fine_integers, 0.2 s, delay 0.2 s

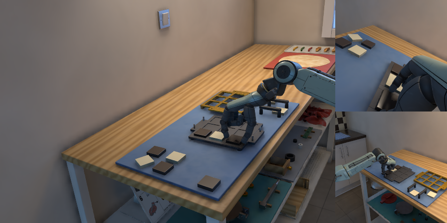R 530 17 48, 6 23 -97, 100 4 7, 26, tips 20 25 149, 20 87 150, 8 53 78, -13 51 70. Camera 101 884 559, 58 -71 -39, -79 -60 -9
53027,1727,4755,-20802,-21781,-3184,2635,2004,2470,14872,1958,8734,14975,841,5296,7829,-1337,5082,6953

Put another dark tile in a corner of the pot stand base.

53899,2851,6890,-20728,-21677,-3165,3019,2007,2150,14870,1958,8934,14975,841,5196,8429,-1337,4882,7453
